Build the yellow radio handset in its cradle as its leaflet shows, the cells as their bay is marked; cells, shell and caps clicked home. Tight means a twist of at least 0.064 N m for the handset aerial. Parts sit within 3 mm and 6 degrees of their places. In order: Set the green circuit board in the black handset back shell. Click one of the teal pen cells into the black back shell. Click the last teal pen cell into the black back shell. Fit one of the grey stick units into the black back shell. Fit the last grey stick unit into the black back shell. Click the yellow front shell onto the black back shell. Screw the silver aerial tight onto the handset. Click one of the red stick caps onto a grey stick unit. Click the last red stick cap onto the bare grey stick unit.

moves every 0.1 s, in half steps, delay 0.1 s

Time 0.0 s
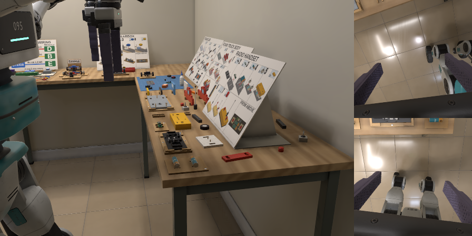C517 R456538472500600500500500400128e449481398 L430535549500600500500500400128e371478594

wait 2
L502500501498496499500
L505502503496492498500
L507504504494486499500
L512506504491480500500
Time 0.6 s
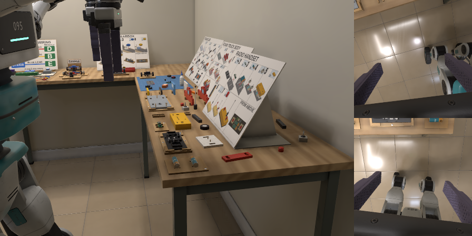C517 R456538472500600500500500400128e449481398 L431535550501600496508496400128e370480594

L514508503487476498500
L516510504486472497500
L521512504485468499500e501540512
L524516501483466503500e512546513
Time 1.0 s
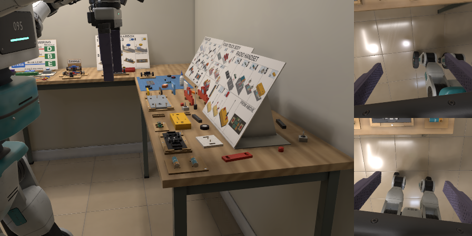C517 R456538472500600500500500400128e449481398 L435537550503599487528486405128e370487597

L528518498482464504500e514546512
L531520496482462504500e515546510
L535524493481462506500e522552509
L538526487481462511500e530550508
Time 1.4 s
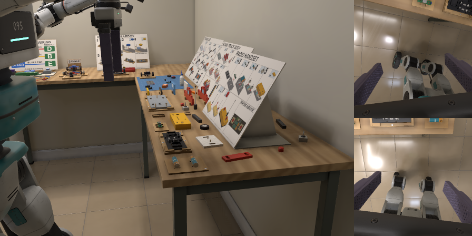C517 R456538472500600500500500400128e449481398 L442542549505596473554475420128e374498599

L540526482482464513500e540544504
L543528477484464514500e545540500
L545528473488464514500e552540499
Re499498502 L546526471492466516500e556526495
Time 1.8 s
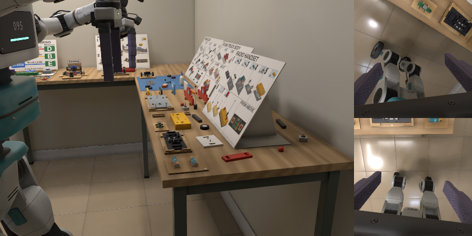C517 R456538472500600500500500400128e449480398 L452549543503593462579475444128e384508599

L546524470496470518500e560514492
L551524465499466520500e569506487
L547524468504468518500e565496486
Re500504500 L542520474510472516500e560488483
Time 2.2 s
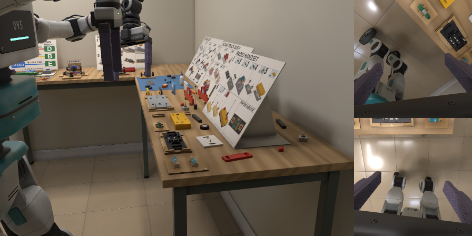C517 R456538472500600500500500400128e449480398 L463554537498593464593488464128e398510596

L541516480513472513500e558482482
Re500500500 L540512487516472513500e553474479
L539510493518472509500e546470479
L537506498520472505500e543466477
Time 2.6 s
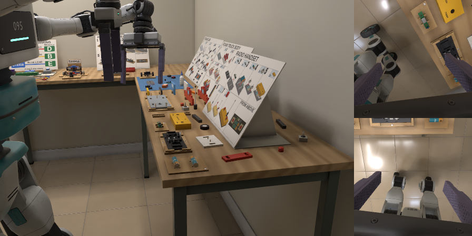C517 R456538472500600500500500400128e449480398 L471556534496597475599500484128e411505591

L535502506521474504500e532464480
L532498512520476501500e528466480
L529496514520476501500e526464479
L525494517518478500500e521464481
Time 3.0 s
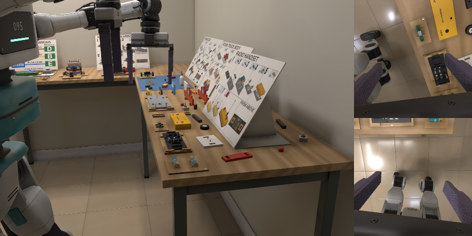C517 R456538472500600500500500400128e449480398 L477556536497599488600503501128e418497586

L523492516517482497500e515466483
L519492516513486497500e512472486
L513494513510488498500
L509496509508492497500
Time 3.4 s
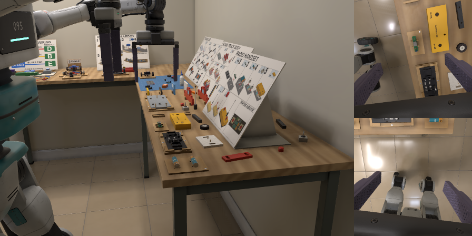C517 R456538472500600500500500400128e449480398 L482555539499600498599501514128e420491583

L506496505505496498500
hold
hold
R499502497 L500504500500500500460
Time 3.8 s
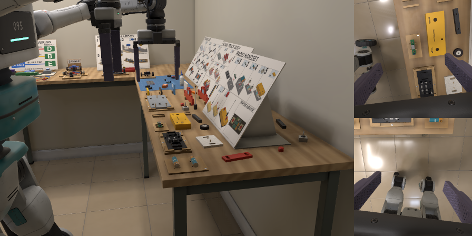C517 R456538472500600500500500400128e449480398 L482554540500600500599500516128e421490583

R489508486 L500518500498500499460
R478516469 L500538500498500499460
R464526451 L500556500500500500460
R455534437 L498572499500500500460e504518502
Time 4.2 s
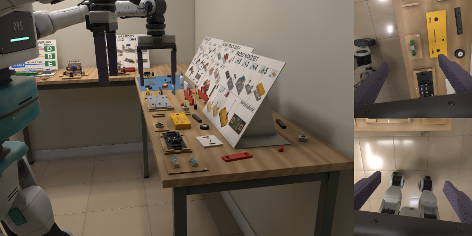C517 R451541466500600500500500400128e449482391 L482562540500600500599500516088e421493583

R448538429 L498584499500500500460e504522502
R445540426 L500588500500500500460e507526499
R449538428 L501584498500500500471
R453534434 L501572498
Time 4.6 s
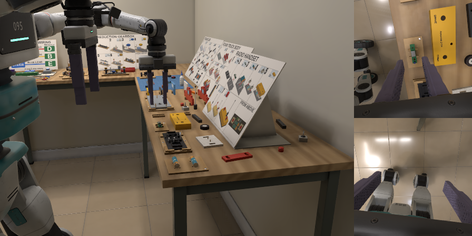C517 R438551448501600501500501400128e446486375 L482583540499600500599501516027e423499583

R461528449 L500556500
R473520464 L499540502
R487508482 L499520502
L500506500
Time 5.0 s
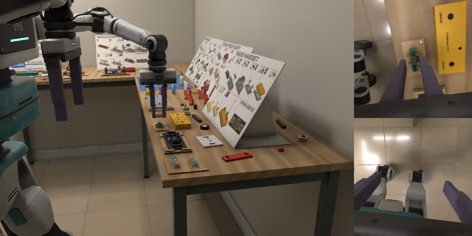C517 R433554442500600501500501400128e443489367 L482590540499600500599501516027e424502582

R500500500
hold
L500500500
L500510500
L500522500
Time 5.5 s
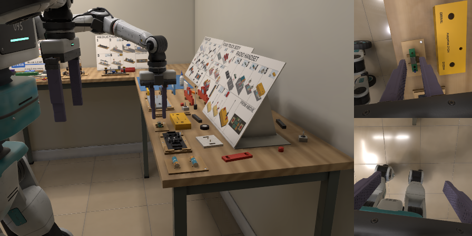C517 R433554442500600500500500400128e443489367 L482591540500600500599500516027e424503582

L502526501501500498500
L502522501
L500512500
hold
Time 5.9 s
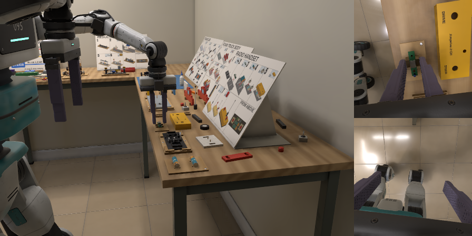C517 R433554442500600500500500400128e443489367 L482595540500600500599500516027e424504582

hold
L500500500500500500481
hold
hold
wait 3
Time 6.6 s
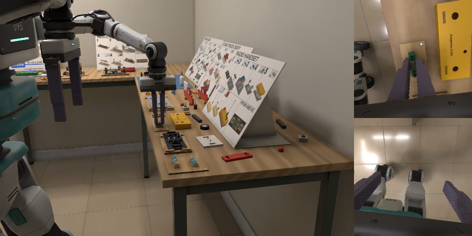C517 R433554442500600500500500400128e443489367 L482595540500600500599500516010e424504582

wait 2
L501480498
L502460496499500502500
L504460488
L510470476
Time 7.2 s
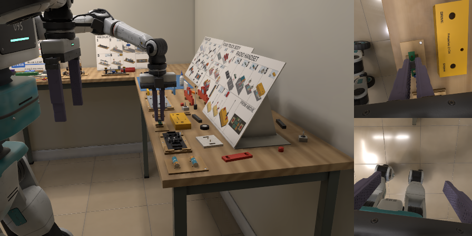C517 R433554442500600500500500400128e443489367 L483590540500600500599500516011e424502582

L521478453
L531484433e546488456
L539486417e556486441
L544484408
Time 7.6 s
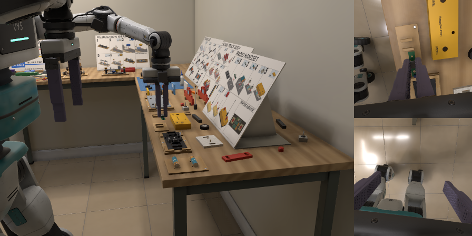C517 R433554442500600500500500400128e443489367 L489585525499600500599501516010e434500573

L545482406
L541484409
L536490424
L528498440
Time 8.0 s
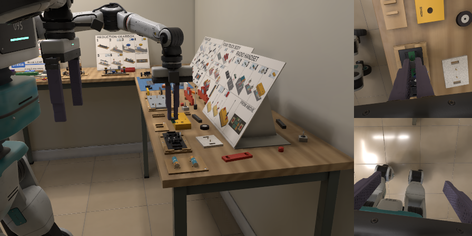C517 R433554442500600500500500400128e443489367 L498582506499600500599501516010e445500556

L517514462
L510526480
L505520494
L501506498
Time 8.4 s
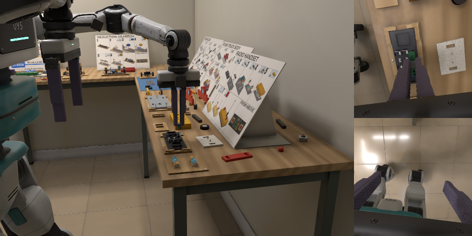C517 R433554442500600500500500400128e443489367 L501585500499600500599501516010e448502551

hold
hold
hold
L500504500
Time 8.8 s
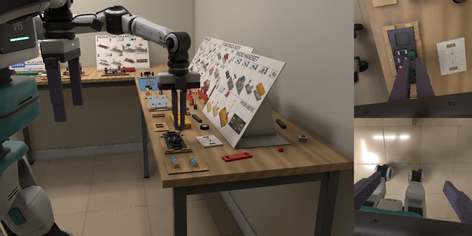C517 R433554442500600500500500400128e443489367 L501585500500600500599500516010e448502551

L500510500
L500512500
L500510500
L500510500
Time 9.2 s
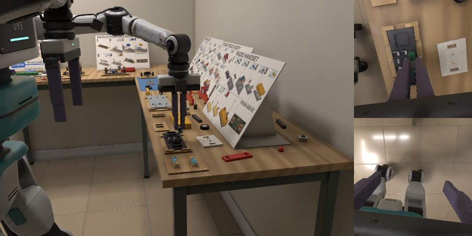C517 R433554442500600500500500400128e443489367 L501588500500600500599500516010e448503551

L500510500
L500510500
L500510500
L500510500
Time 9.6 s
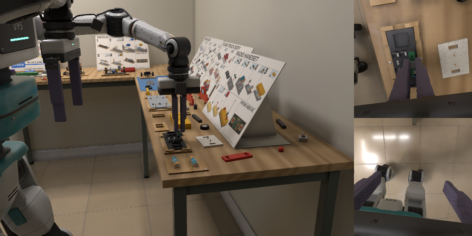C517 R433554442500600500500500400128e443489367 L501590500500600500599500516010e448504550

L500508500
L500508500
L500510500
L500510500
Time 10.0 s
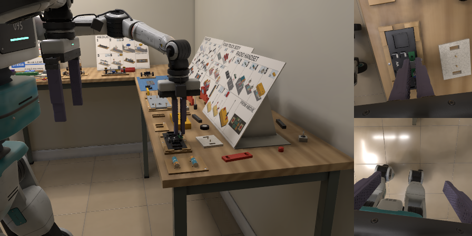C517 R433554442500600500500500400128e443489367 L501592500500600500599500516010e448505550

L500510500501500498508
hold
hold
hold
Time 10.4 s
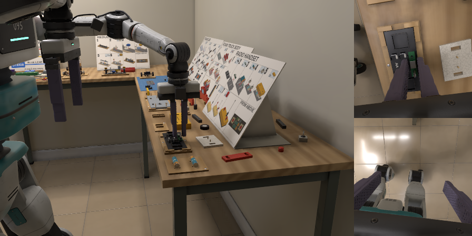C517 R433554442500600500500500400128e443489367 L501593500500600500599500516018e448506550

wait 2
L500482500
L500462500499500502500
L501454498
L500456496500496500540
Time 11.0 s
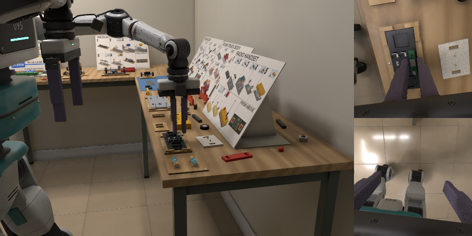C517 R433554442500600500500500400128e443489367 L501587500500600500599500516018e448503551

L503472486500484500540
L506490474500472500540e507486477
L510504458500458500540
L513508446500444500523
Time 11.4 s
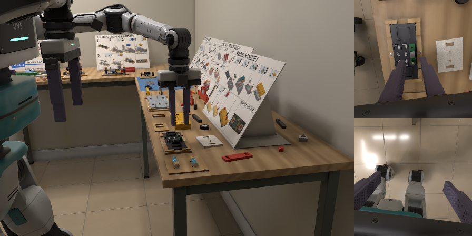C517 R433554442500600500500500400128e443489367 L502583496500600500595500531052e449500546

L513512437500434500500
L515512434500428500500
L516512432500426500500
L517512430500426500500
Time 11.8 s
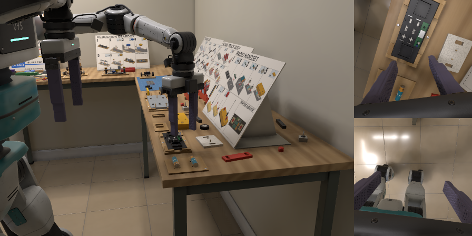C517 R433554442500600500500500400128e443489367 L505585482500600500567500574064e453503531

L515514429500426500500
L516514432501428498500
L515510438499434497500
L512510444499440497500
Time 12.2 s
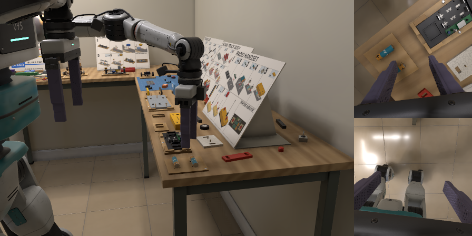C517 R433554442500600500500500400128e443489367 L508588467499600500517500598064e453507513

L511508456501452498500
L507506468500468500500
L505502485498484499500
hold
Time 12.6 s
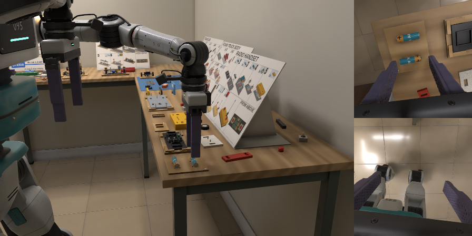C517 R433554441500600500500500400128e443489367 L510590458499600500485500599064e451510503

L500500500501500498500
hold
hold
L503516499
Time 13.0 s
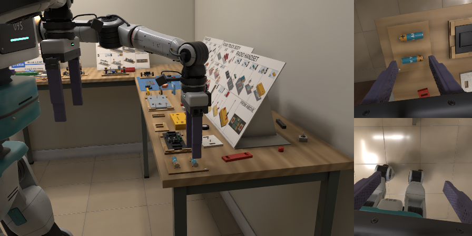C517 R433554442500600500500500400128e443489367 L510590458500600500485500599064e451510503

L503530499
L498534499
L500526500
L500514500
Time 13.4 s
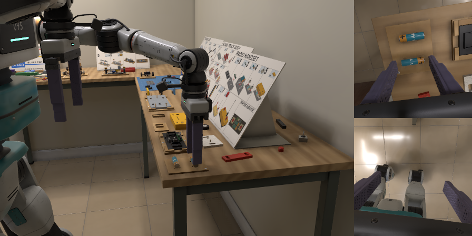C517 R433554442500600500500500400128e443489367 L510596458500600500485500599064e450514501

hold
L500500500
L500500500500498500482
hold
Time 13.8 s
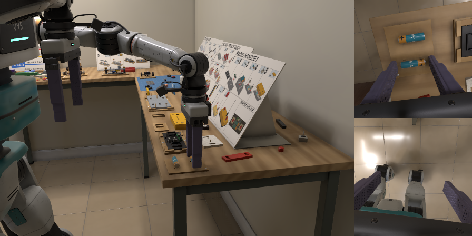C517 R433554442500600500500500400128e443489367 L510597458500600500484500599064e450514501

hold
hold
hold
hold
L501480498
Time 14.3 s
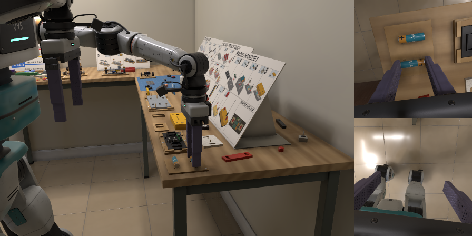C517 R433554442500600500500500400128e443489367 L510597458500600500484500599050e450514501

L500460500500502500500
L500456504500508500500
L496466507499516502500
L493480514499532502500
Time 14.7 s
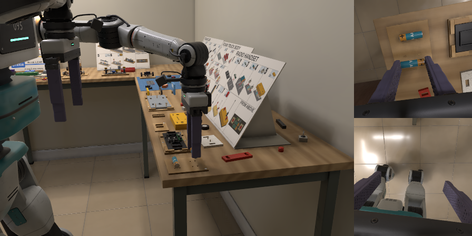C517 R433554442500600500500500400128e443489367 L510588458500600500490500600050e451509504

L493490523500548500500
L492492530500562500500
L488492532500572500500
L487492536500578500500
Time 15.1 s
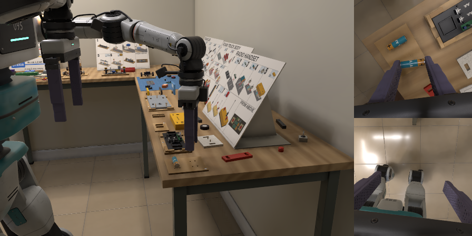C517 R433554442500600500500500400128e443489367 L508586464500600500535500594050e453506514

L488494537499580502500
L488494537501580503500
L487492536502580501500
L487492536500580500500
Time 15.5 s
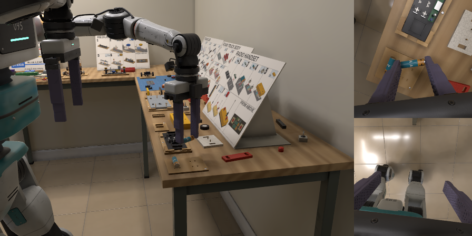C517 R433554442500600500500500400128e443489367 L505585472500600500583500556050e453504525

L488492537499580502500e495486542
L488492537499580502500
L487492536500580500500
L488494537500580500500
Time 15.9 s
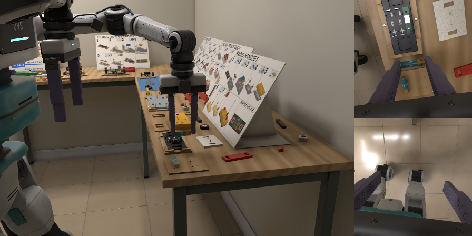C517 R433554442500600500500500400128e443489367 L503583480500600500600500497050e452502535

L488492537500580500500
L487492536502580501500
L487492536502580501500
L488494537499580502500
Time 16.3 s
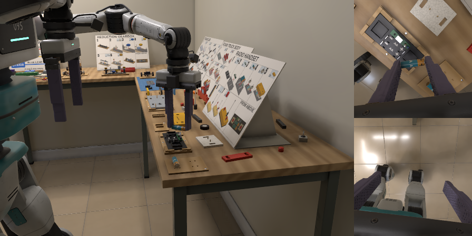C517 R433554442500600500500500400128e443489367 L500581488500600500580500440050e450501544

L488494537499578502500
L488496534500574500500
L489500530500568500500
L493514523502554501500
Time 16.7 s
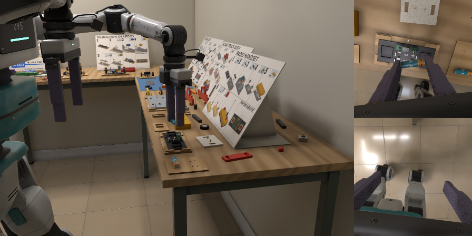C517 R433554442500600500500500400128e443489367 L497581497500600499530499405050e447502551

L494532517502538501500
L497542510500522500500
L498540504500510500500
L499524502
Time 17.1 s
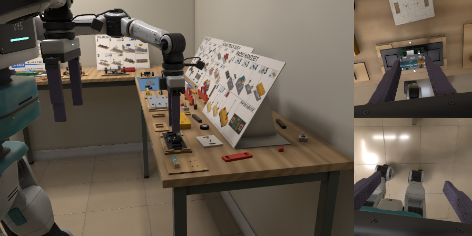C517 R433554442500600500500500400128e443489367 L497588499499600500516500401050e447506553

hold
hold
hold
L500506500
L500514500
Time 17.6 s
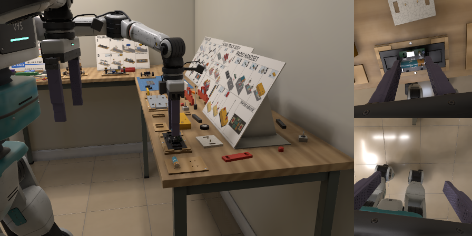C517 R433554442500600500500500400128e443489367 L497590499499600500516500401050e447506553

L500516500e500502500
L501514498499500497510e502500501
L501508498499500497507
L499502502500498500500
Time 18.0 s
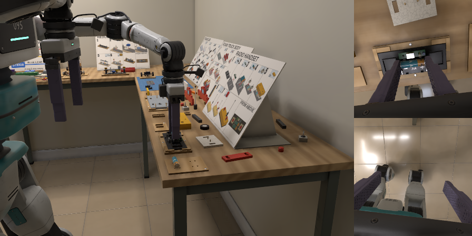C517 R433554442500600500500500400128e443489367 L497593498500600500516500401050e447507552

L500500500
hold
hold
hold
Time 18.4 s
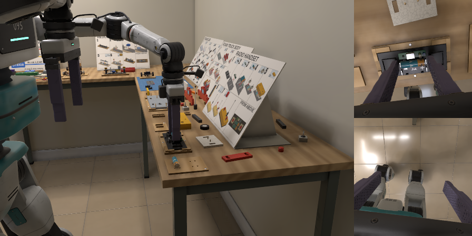C517 R433554442500600500500500400128e443489367 L497593498500600500517500401057e447507552

hold
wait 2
L500490500
L500482500
L497482501
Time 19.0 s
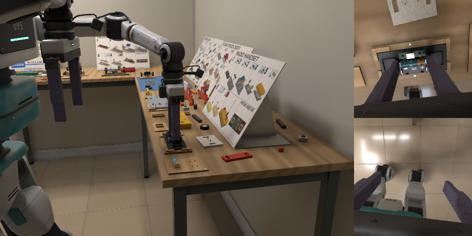C517 R433554442500600500500500400128e443489367 L497591498500600500516500401057e447506553

L493486501
L496492500
hold
L500500500500500500465
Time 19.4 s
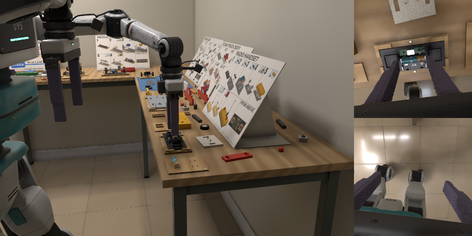C517 R433554442500600500500500400128e443489367 L496589499500600500517500401057e447505553

hold
hold
hold
hold
hold
